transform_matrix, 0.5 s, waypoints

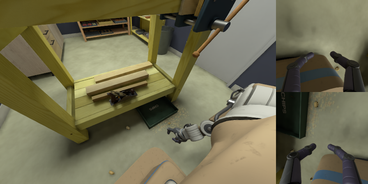R 203 -371 168, 27 0 -96, -96 0 -27, 32, tips 0 -24 146, 0 24 146. L 169 317 157, 27 0 -96, 96 0 27, 45, tips 0 31 146, 0 -31 147. Base. Head -40 48. Camera 199 -51 878, 51 -43 -74, -64 -77 0
right matrix: 0.002 -0.962 0.274 0.203 -1.000 -0.002 -0.001 -0.371 0.002 -0.274 -0.962 0.168; gripper: 0.032; thumb: 0.000 -0.024 0.146; index: 0.000 0.024 0.146
left matrix: 0.001 0.962 0.272 0.169 1.000 -0.002 0.003 0.317 0.004 0.272 -0.962 0.157; gripper: 0.045; thumb: 0.000 0.031 0.146; index: 0.000 -0.031 0.147
base: 0.000 0.000 0.000
head: -0.697 0.836

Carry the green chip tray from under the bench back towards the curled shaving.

right matrix: -0.172 -0.954 0.247 0.339 -0.985 0.167 -0.042 -0.504 -0.001 -0.250 -0.968 0.119; thumb: 0.000 -0.025 0.147; index: 0.000 0.024 0.147
left matrix: 0.001 0.963 0.270 0.169 1.000 -0.002 0.004 0.317 0.004 0.270 -0.963 0.157
